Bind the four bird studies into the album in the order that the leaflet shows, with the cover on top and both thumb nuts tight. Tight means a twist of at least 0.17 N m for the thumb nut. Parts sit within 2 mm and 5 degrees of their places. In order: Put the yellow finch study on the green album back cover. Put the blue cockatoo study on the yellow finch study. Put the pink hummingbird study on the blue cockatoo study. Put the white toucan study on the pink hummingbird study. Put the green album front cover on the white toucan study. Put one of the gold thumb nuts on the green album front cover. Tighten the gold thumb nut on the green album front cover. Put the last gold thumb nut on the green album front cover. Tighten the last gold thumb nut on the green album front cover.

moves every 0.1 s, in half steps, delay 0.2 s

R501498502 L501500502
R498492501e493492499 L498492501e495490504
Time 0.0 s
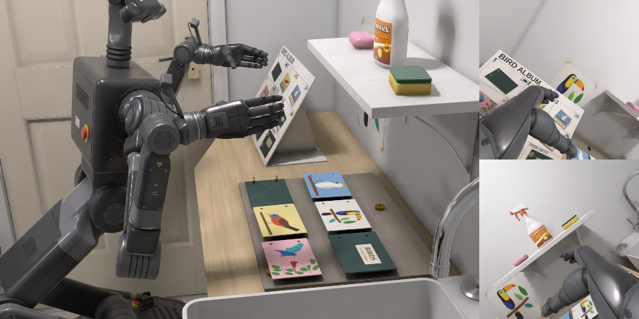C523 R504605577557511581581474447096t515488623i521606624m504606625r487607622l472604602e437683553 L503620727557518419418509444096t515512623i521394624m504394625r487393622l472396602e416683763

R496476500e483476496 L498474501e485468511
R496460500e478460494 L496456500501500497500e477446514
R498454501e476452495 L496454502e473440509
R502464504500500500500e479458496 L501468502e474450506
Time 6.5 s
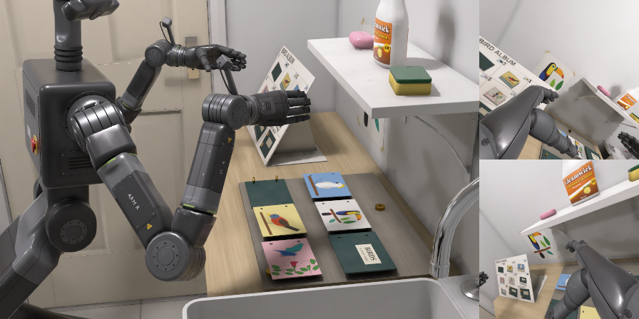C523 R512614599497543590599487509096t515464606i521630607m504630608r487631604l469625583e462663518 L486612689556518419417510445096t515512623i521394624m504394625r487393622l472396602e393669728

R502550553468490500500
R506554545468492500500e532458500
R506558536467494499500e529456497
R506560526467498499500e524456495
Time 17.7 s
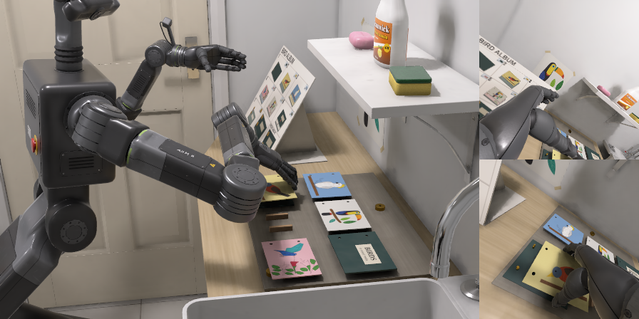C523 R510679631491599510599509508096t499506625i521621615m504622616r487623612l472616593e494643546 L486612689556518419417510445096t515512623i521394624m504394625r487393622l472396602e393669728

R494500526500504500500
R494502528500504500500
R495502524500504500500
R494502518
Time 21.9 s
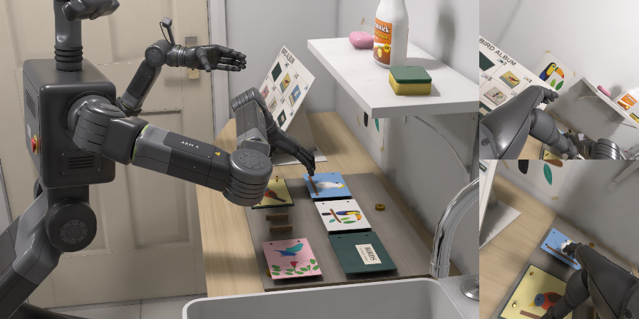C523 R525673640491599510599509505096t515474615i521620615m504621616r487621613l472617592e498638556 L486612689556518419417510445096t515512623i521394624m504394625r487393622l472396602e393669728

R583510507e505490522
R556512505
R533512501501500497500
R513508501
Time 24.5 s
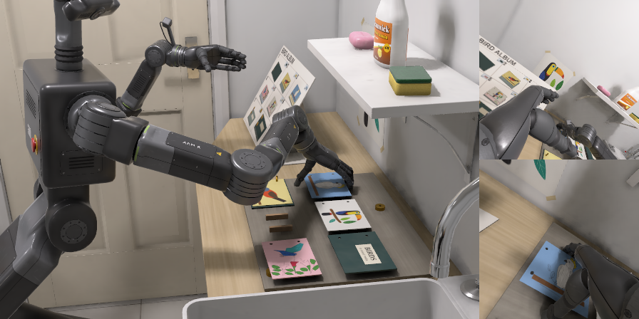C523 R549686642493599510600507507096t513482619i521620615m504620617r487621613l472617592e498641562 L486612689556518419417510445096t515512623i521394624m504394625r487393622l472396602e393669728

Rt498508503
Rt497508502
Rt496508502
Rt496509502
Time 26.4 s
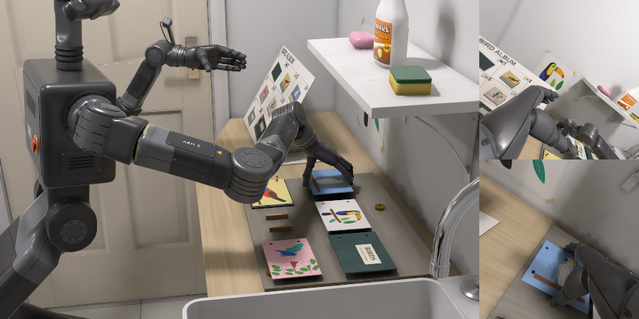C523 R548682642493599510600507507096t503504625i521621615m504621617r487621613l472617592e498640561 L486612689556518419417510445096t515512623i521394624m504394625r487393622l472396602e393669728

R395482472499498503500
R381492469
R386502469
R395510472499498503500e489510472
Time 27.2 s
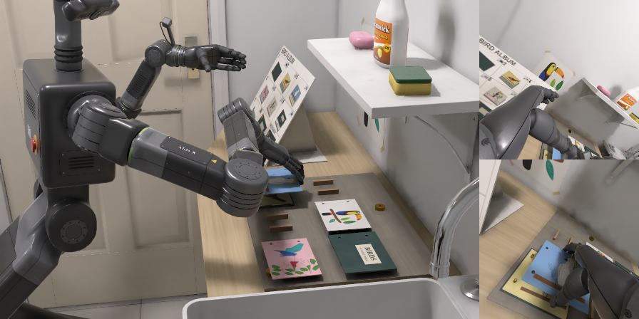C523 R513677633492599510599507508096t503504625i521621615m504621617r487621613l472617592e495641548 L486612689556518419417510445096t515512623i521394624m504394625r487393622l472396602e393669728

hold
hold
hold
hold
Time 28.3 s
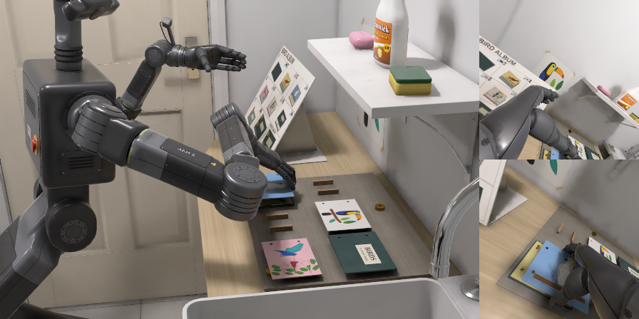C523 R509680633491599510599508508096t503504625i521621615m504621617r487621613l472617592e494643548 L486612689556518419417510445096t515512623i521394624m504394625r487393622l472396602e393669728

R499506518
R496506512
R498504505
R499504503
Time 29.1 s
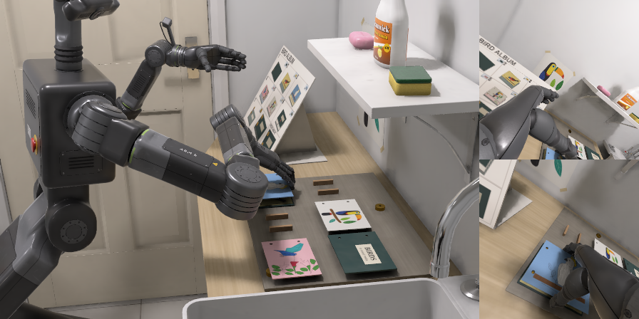C523 R509683638492599511599507508096t503504625i521621615m504621617r487621613l472617592e495645553 L486612689556518419417510445096t515512623i521394624m504394625r487393622l472396602e393669728

R497502503
R498502501
R498500496
R501498493
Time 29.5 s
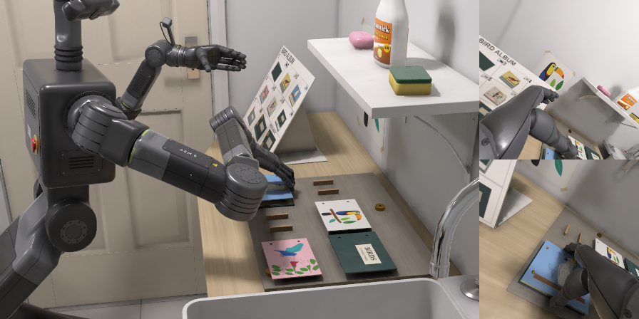C523 R509684639492599511599507508096t503504625i521621615m504621617r487621613l472617592e494646553 L486612689556518419417510445096t515512623i521394624m504394625r487393622l472396602e393669728

R501498493
R502500495
R499502498
R498504501
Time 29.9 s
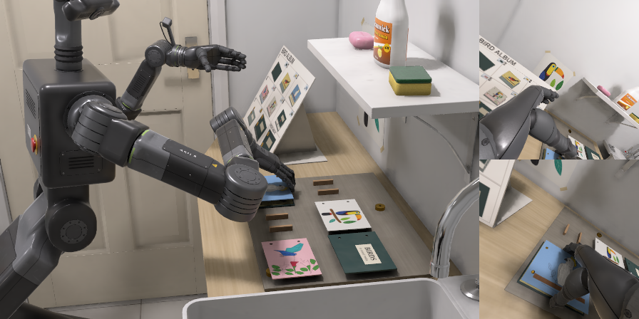C523 R509684638492599511599507508096t504504625i521621615m504621617r487621613l472617592e494646552 L486612689556518419417510445096t515512623i521394624m504394625r487393622l472396602e393669728

R497506503
R496506502
R498504501
R497504499
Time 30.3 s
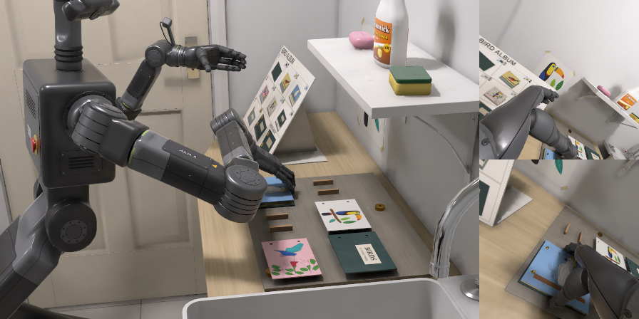C523 R509685638492599511599507508096t503504625i521621615m504621617r487621613l472617592e494646552 L486612689556518419417510445096t515512623i521394624m504394625r487393622l472396602e393669728

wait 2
Rt500503500i500499500m500499500r500499500
Rt500499500i500499500m500499500r500500501
Ri500501499m500501499r500501499l500501499
Rt500498500i500502499m500502499r500502498l499502498
R497498499t500498499i500503498m500503498r500503497l499503497
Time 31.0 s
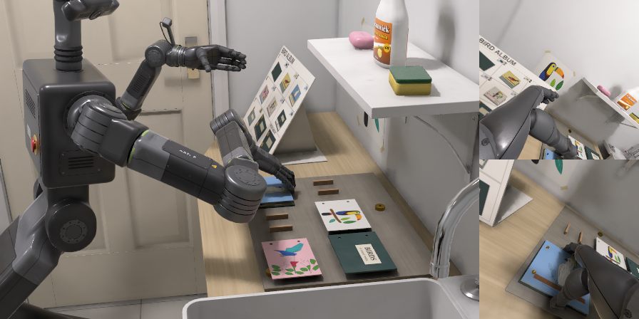C523 R509686638492599511599507508096t503503625i521621614m504621616r487621613l472617592e494647552 L486612689556518419417510445096t515512623i521394624m504394625r487393622l472396602e393669728

R497494499t501496498i500503498m500503498
R500482500t501496498i500501500m500503498r500501500l500501500
R499468498t503491498i500498502m500501500r500498502l501499501
R499458492t506482495i500496503m500498502r500496503l501498502e509476496
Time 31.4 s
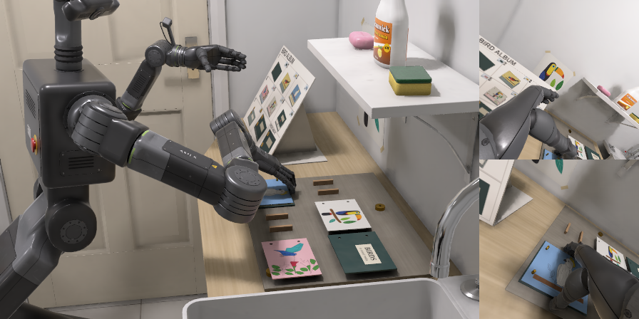C523 R509686638492599511599507508096t503501624i521624613m504624614r487624610l471619590e494647552 L486612689556518419417510445096t515512623i521394624m504394625r487393622l472396602e393669728

R500454478t508481494i500496503m500496503l501497503
R504456453t507484494m500495503
R508464425t505491496l500499501
R511478400t503495498i500499500
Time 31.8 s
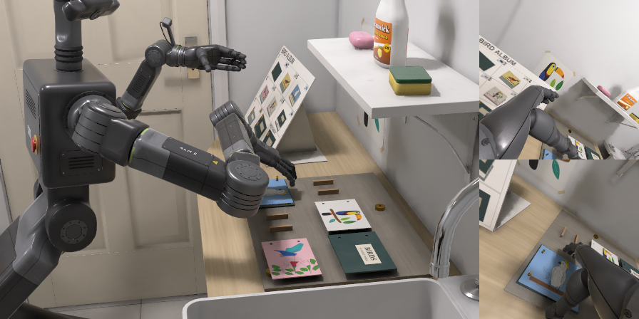C523 R509679636492599511599507508096t509484620i521621615m504623615r487621613l472618591e495643551 L486612689556518419417510445096t515512623i521394624m504394625r487393622l472396602e393669728

R512488387500498500500t502497499
R512494378t501498499e444456374
R512498378498498501500e434444376
R512498376498498501500e419440382
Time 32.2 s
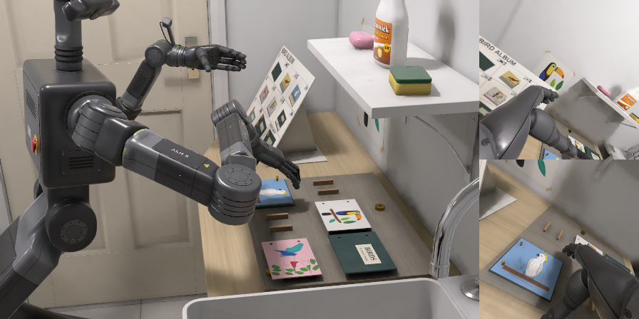C523 R511674618492599511599507509096t514475616i521619616m504620617r487621613l472617592e490638532 L486612689556518419417510445096t515512623i521394624m504394625r487393622l472396602e393669728

R513498374
R511498374500498500500
R512498378500498500500
R512496378500498500500
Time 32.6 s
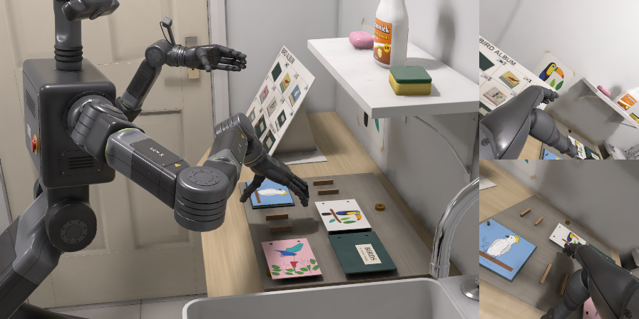C523 R514674593492599510599507510096t515474615i521619616m504620617r487621613l472617592e474626508 L486612689556518419417510445096t515512623i521394624m504394625r487393622l472396602e393669728

R513498380499498498500
R512504387
R511508400e433452478
R507512428500500500500
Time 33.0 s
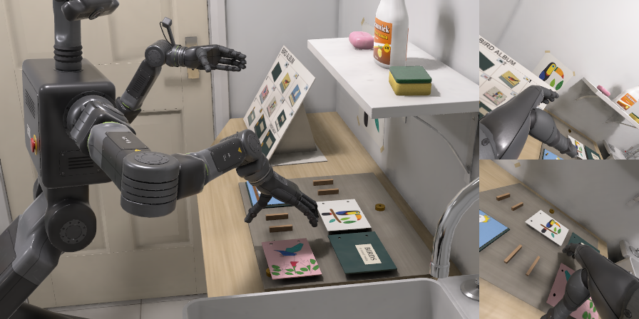C523 R517674568492599510599507512096t515474615i521619616m504620617r487621613l472617592e454610495 L486612689556518419417510445096t515512623i521394624m504394625r487393622l472396602e392669728

R506512456
R501510482
hold
R498500501
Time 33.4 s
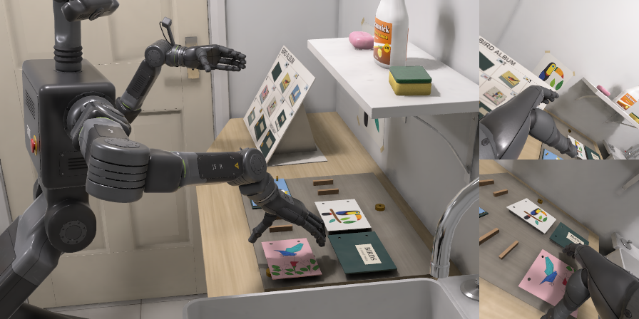C523 R518676553492599510599507512096t515474615i521619616m504620617r487621613l472617592e444603492 L486612689556518419417510445096t515512623i521394624m504394625r487393622l472396602e393669728

hold
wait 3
R500498504
R500498504500498500500
R500498504
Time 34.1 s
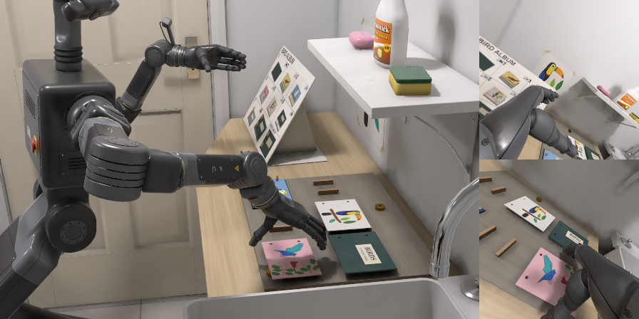C523 R518677552492599510599507512096t515474615i521619616m504620617r487621613l472617592e444602492 L486612689556518419417510445096t515512623i521394624m504394625r487393622l472396602e393669728

hold
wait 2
R496502502
R496508502
R494520502
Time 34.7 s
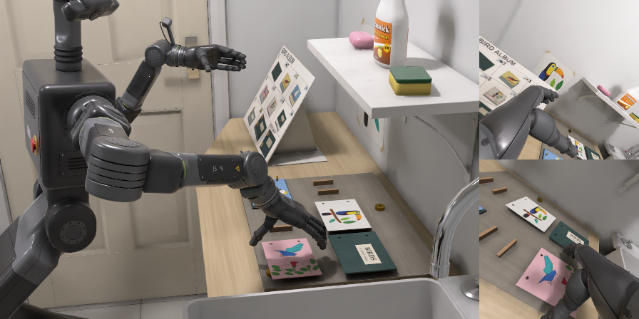C523 R519677552492599510599507513096t515474615i521619616m504620617r487621613l472617592e444603492 L486612689556518419417510445096t515512623i521394624m504394625r487393622l472396602e393669728

R495528504
R495532504
R496528502
R498518501
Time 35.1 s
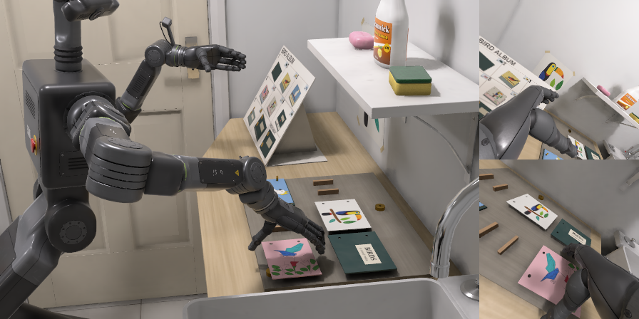C523 R518681552492599510599507513096t515474615i521619616m504620617r487621613l472617592e445603492 L486612689556518419417510445096t515512623i521394624m504394625r487393622l472396602e393669728

R498508501
hold
hold
R501498502
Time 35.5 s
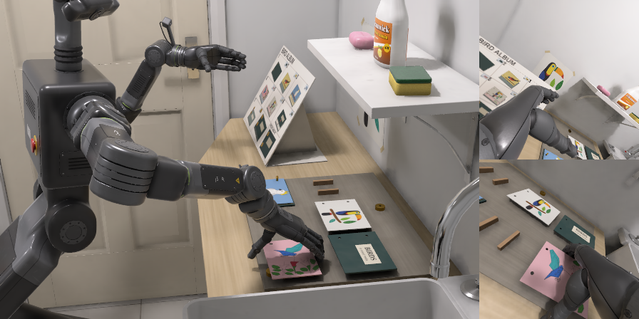C523 R517685552492599510599507513096t515474615i521619616m504620617r487621613l472617592e447604492 L486612689556518419417510445096t515512623i521394624m504394625r487393622l472396602e393669728

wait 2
Rt497502502
Rt497507504
Rt497507504
Rt495509504
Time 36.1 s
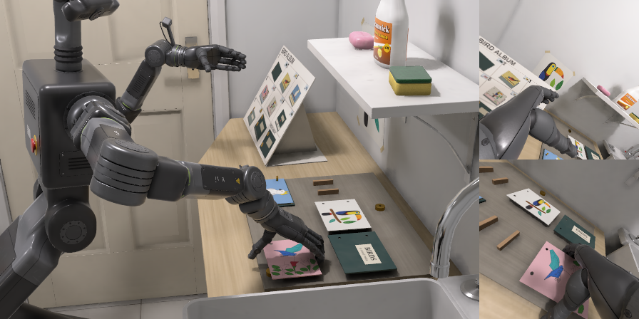C523 R518686552492599510599507513096t514474615i521619616m504620617r487621613l472617592e447604492 L486612689556518419417510445096t515512623i521394624m504394625r487393622l472396602e393669728

Rt495509503
Rt494508503
Rt495510503
Rt496510502
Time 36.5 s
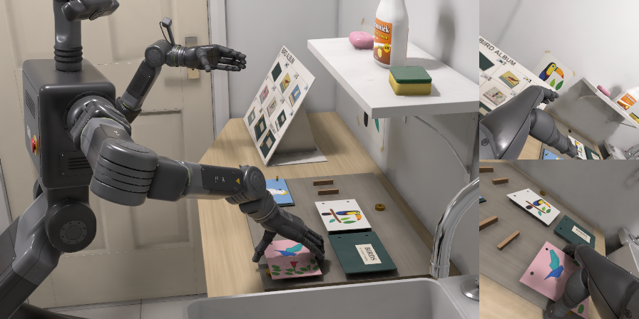C523 R518686552492599510599507513096t508484620i521619616m504620617r487621613l472617592e447604492 L486612689556518419417510445096t515512623i521394624m504394625r487393622l472396602e393669728

Rt494511502
Rt496511502
Rt499511502
Rt501510502
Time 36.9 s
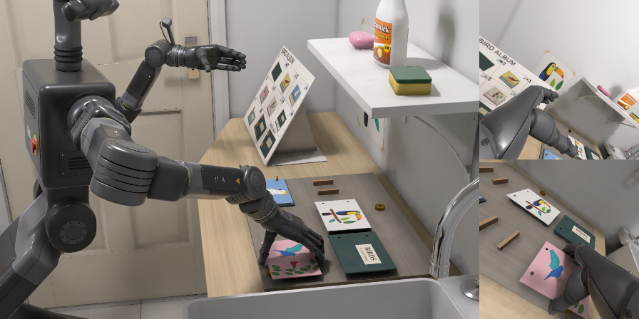C523 R518686552492599510599507513096t502496623i521619616m504620617r487621613l472617592e447604492 L486612689556518419417510445096t515512623i521394624m504394625r487393622l472396602e393669728

Rt500511501
Rt499511501
Rt499511501
Rt500511501
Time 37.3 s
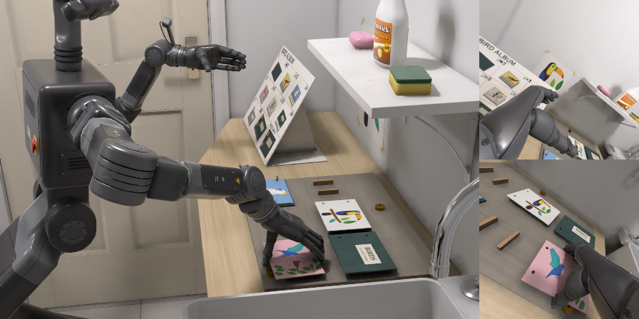C523 R518685552492599510599507513096t500503625i521621615m504620617r487621613l472617592e447604492 L486612689556518419417510445096t515512623i521394624m504394625r487393622l472396602e393669728

hold
hold
R498496501
R498492501
R499480503
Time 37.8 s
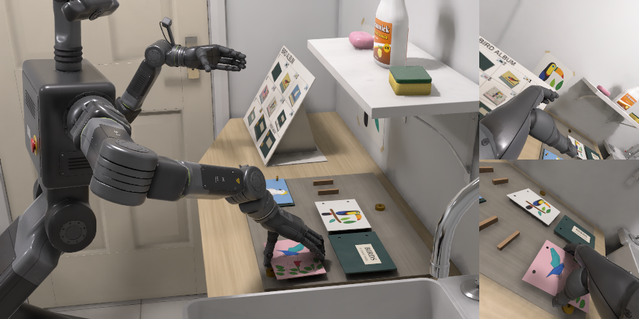C523 R518685552492599510599507513096t499506625i521622614m504622616r487623612l472617592e447604492 L486612689556518419417510445096t515512623i521394624m504394625r487393622l472396602e393669728

R499470507
R497462523500502500500
R494460544
R492468575
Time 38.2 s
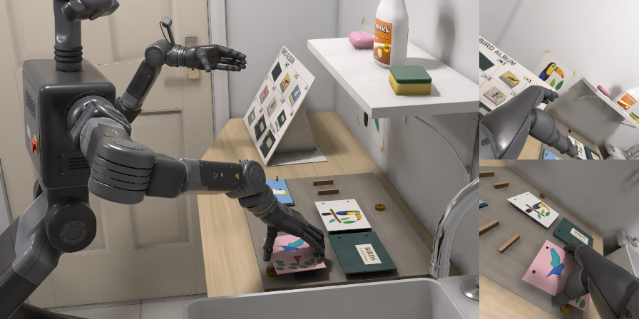C523 R518682553492599510599507513096t499506625i521622614m504622616r487623612l472617592e446603492 L486612689556518419417510445096t515512623i521394624m504394625r487393622l472396602e393669728

R490476602498500501500
R488488618499502503500
R487494625
R486498629
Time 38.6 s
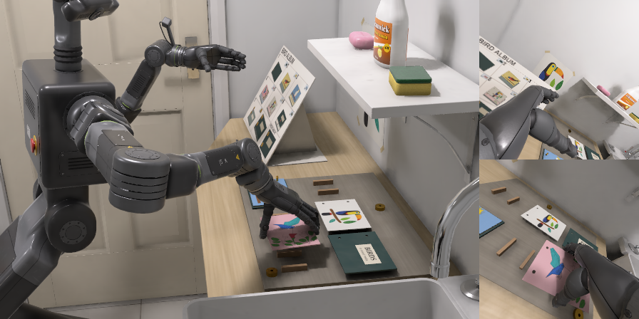C523 R516676569492599509599507512096t499506625i521622614m504622616r487623612l472617592e453609494 L486612689556518419417510445096t515512623i521394624m504394625r487393622l472396602e393669728

R487496631500502500500e605580586
R484498630
R484498630
R486500627
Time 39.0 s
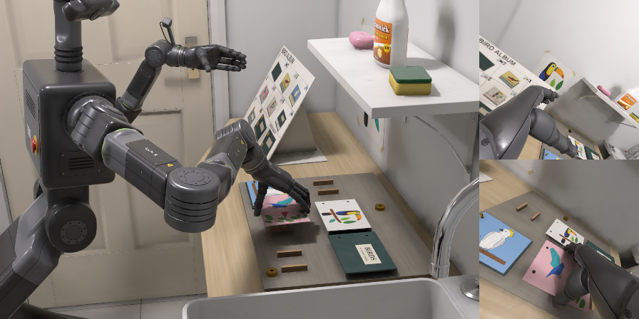C523 R514676595491599510599508510096t499506625i521622614m504622616r487623612l472617592e473626507 L486612689556518419417510445096t515512623i521394624m504394625r487393622l472396602e393669728

R487502625500502500500
R486506612
R485512595e535526600
R490516565500500500500
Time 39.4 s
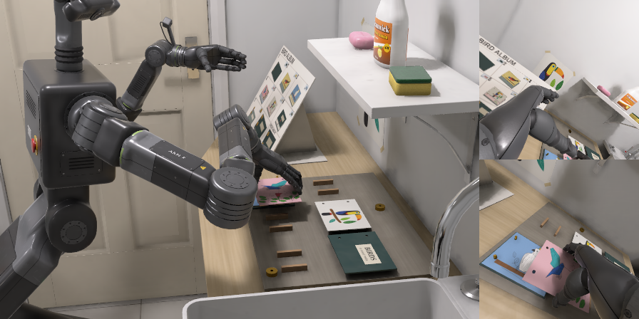C523 R511676620491599510599508509096t499506625i521622614m504622616r487623612l472617592e489638531 L486612689556518419417510445096t515512623i521394624m504394625r487393622l472396602e393669728

R496516536
R497512514
hold
R499500498
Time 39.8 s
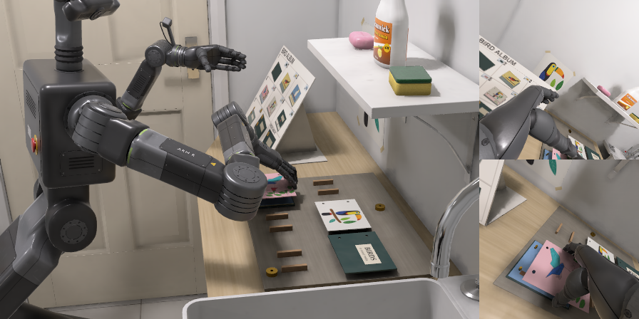C523 R510680632491599509599509509096t499506625i521622614m504622616r487623612l472617592e494642546 L486612689556518419417510445096t515512623i521394624m504394625r487393622l472396602e393669728

hold
hold
hold
R497498499
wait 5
R499498498
R498498496
hold
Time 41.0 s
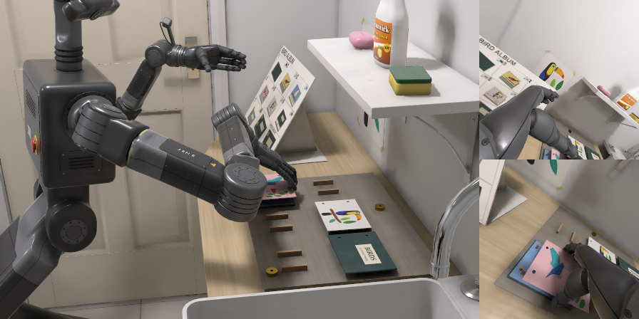C523 R510680632491599510599508509096t499506625i521622614m504622616r487623612l472617592e494643547 L486612689556518419417510445096t515512623i521394624m504394625r487393622l472396602e393669728

hold
hold
R498498505
R498498510500502500500
R496498517
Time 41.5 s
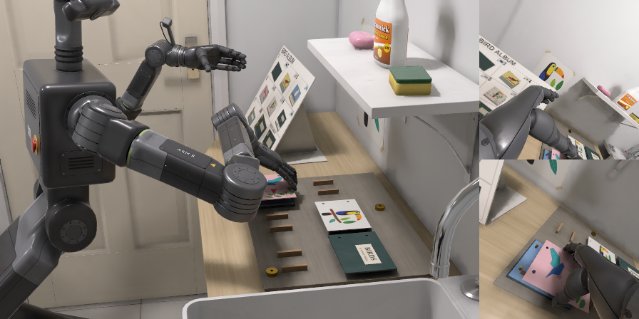C523 R510680632491599510599508509096t499506625i521622614m504622616r487623612l472617592e494643546 L486612689556518419417510445096t515512623i521394624m504394625r487393622l472396602e393669728

R495500519502502499500
R496502521
R496504517
R496504512
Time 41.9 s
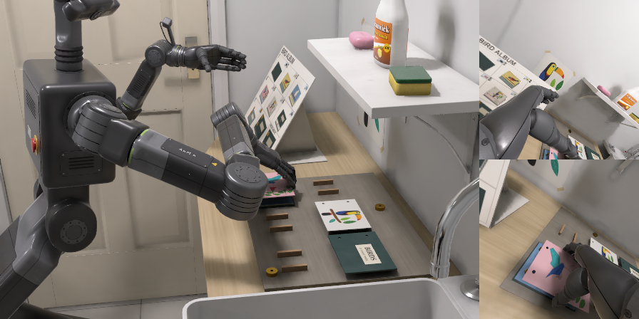C523 R509681635491599510599508508096t499506625i521622614m504622616r487623612l472617592e495644550 L486612689556518419417510445096t515512623i521394624m504394625r487393622l472396602e393669728

R497504508
R499504503
R498506501
R499506498
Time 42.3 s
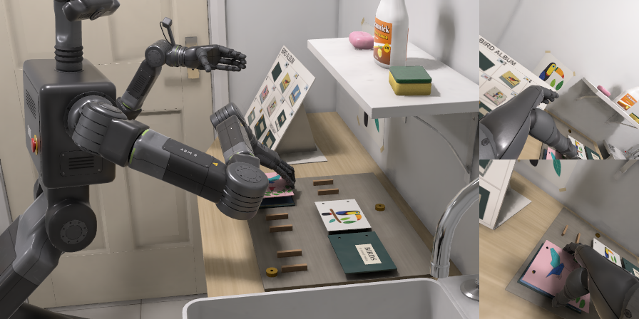C523 R509682638491599510599508508096t499506625i521622614m504622616r487623612l472617592e495645553 L486612689556518419417510445096t515512623i521394624m504394625r487393622l472396602e393669728

R497506499
R498504501
R497502503
R498500501
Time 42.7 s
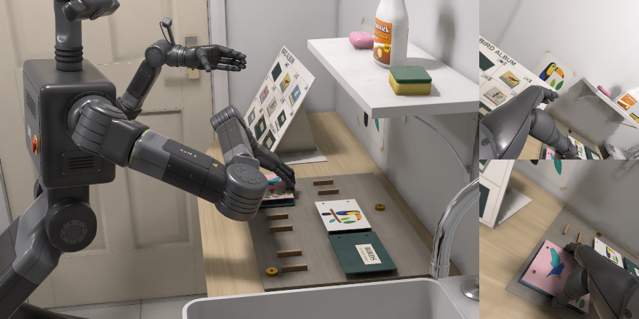C523 R509683638491599510599508508096t499506625i521622614m504622616r487623612l472617592e494646553 L486612689556518419417510445096t515512623i521394624m504394625r487393622l472396602e393669728

R498500496
R500498494
R501498493
hold
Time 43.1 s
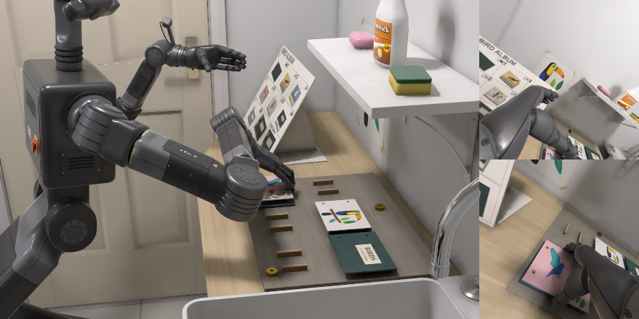C523 R509684638491599510599508508096t499506625i521622614m504622616r487623612l472617592e494646553 L486612689556518419417510445096t515512623i521394624m504394625r487393622l472396602e393669728

R499502498
R498504501
R497508503
R496506502
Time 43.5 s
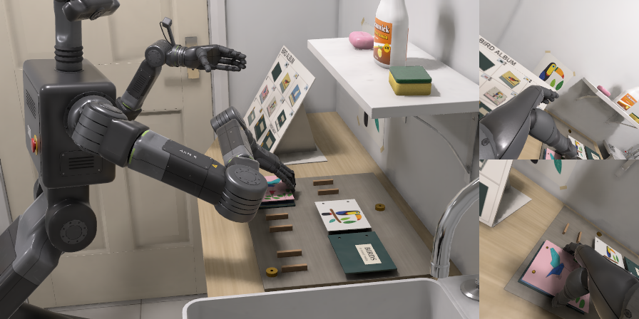C523 R509684637491599510599508508096t499506625i521622614m504622616r487623612l472617592e494646552 L486612689556518419417510445096t515512623i521394624m504394625r487393622l472396602e393669728

R498504501
R497502499
R497502499501500502500
hold
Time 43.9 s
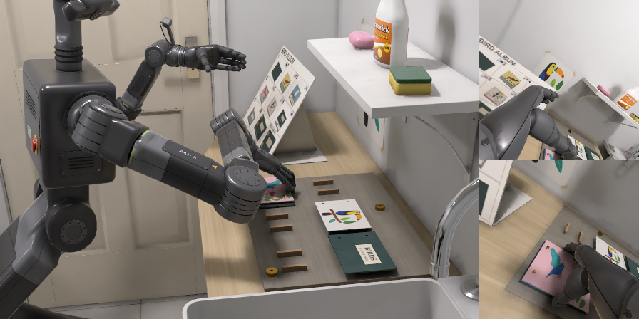C523 R509685638491599511599508508096t499506625i521622614m504622616r487623612l472617592e494647552 L486612689556518419417510445096t515512623i521394624m504394625r487393622l472396602e393669728

Rm500498501
hold
Rt500505501i500499501m500499501r500499501
Rt501500500i500500501m500499500r500500501
Rt500499500i500501499m500501499r500501499l500501499
Rt500498499i500501498m500502498r500501498l500502498
Ri500502498m500503498r500502497l499503497
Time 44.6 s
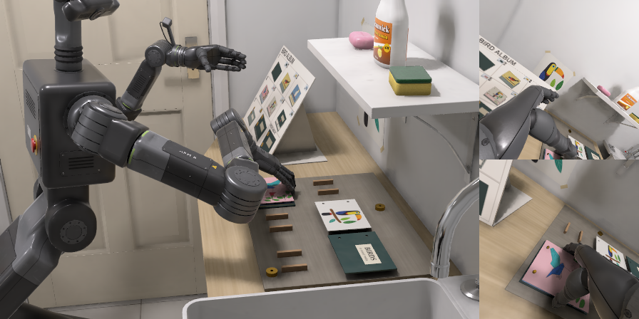C523 R509685638491599511599508508096t499505625i521623614m504623616r487624612l472617592e494647552 L486612689556518419417510445096t515512623i521394624m504394625r487393622l472396602e393669728

R499496498t500498499i500503497m500503497r500503497l499503497
R499486498t506483494i500505495m500506494r500506495l498505494
R500474500t510476493i500502498m500504496r500503498l499503497
R503464497t509476493i500499500m500501499r500499500l500501499e508478499
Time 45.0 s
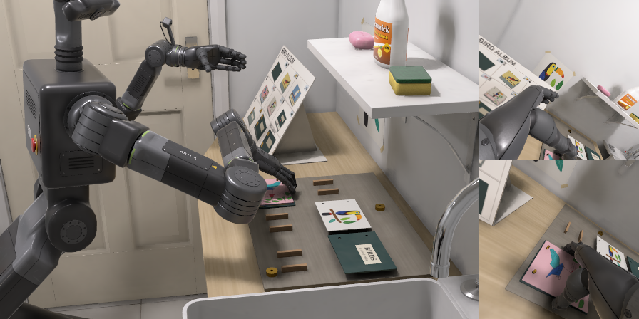C523 R509686638490599511599509508096t499503624i522625612m504626613r487625610l471620590e494647552 L486612689556518419417510445096t515512623i521394624m504394625r487393622l472396602e393669728

R510456492t509485495i500496503m500497502r500496503l501498502
R525454477t507492497i500495504m500496504r500495504l501497503
R544462460i500496504m500495504r500495504l501497503
R563472444499498498500i500496504m500495504r500495504l501497503
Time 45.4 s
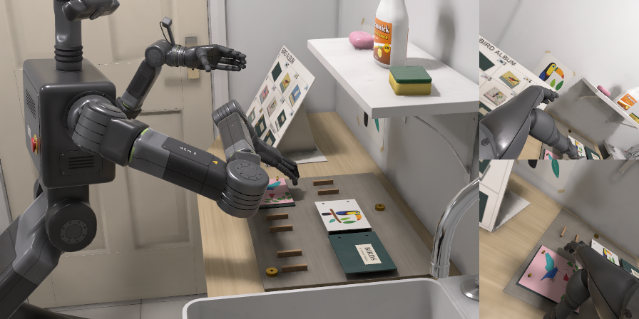C523 R510678637490599511599509508096t511477616i522625611m504627611r487626609l471621588e495643552 L486612689556518419417510445096t515512623i521394624m504394625r487393622l472396602e393669728

R578482431i500497503m500495504l501497503
R584490426t501500500m500496503
R589496422499498498500e480476437
R587498423e482476445
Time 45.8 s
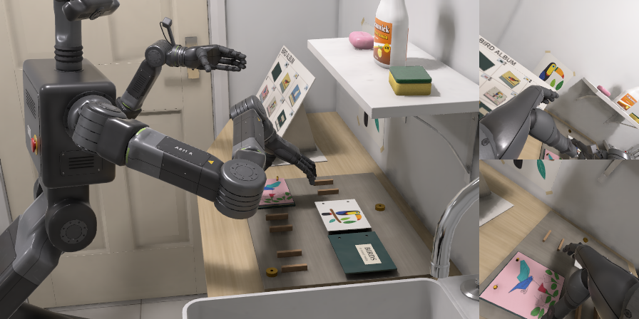C523 R524674625491599510599508509096t514475615i521620616m504622616r487621613l472617592e494638542 L486612689556518419417510445096t515512623i521394624m504394625r487393622l472396602e393669728

R589498422e483480453
R584502426501500497500e483486464
R578506433501498497500
R560510447
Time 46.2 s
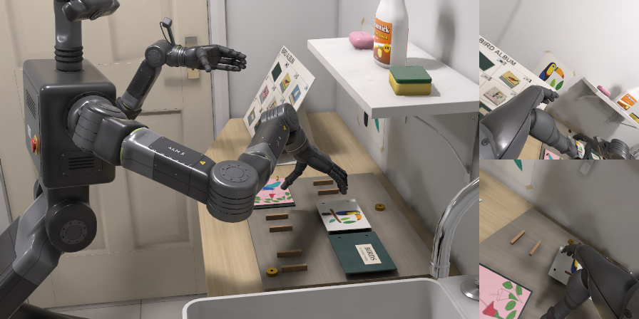C523 R542674610491599510599508510096t515475615i521620616m504620617r487620613l472617592e490634531 L486612689556518419417510445096t515512623i521394624m504394625r487393622l472396602e393669728

R539512464499500498500
R518510482
R506506493
hold
